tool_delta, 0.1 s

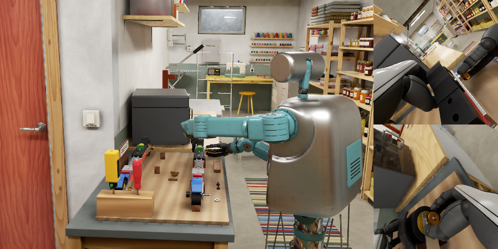R 120 548 1954, -100 0 6, 4 67 74, 38, tips 15 21 124, 24 72 125, 4 77 125. L 44 543 1954, 2 94 34, -6 34 -94, 7, tips 14 -32 124, 15 -63 126, 7 -45 62. Base. Camera 1495, 0 21 98, 100 -1 0

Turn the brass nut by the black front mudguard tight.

R498504499500500481503t500500500i500500500m500505499 L500499501500500500493t501484495i503518494m500500500 B500500500
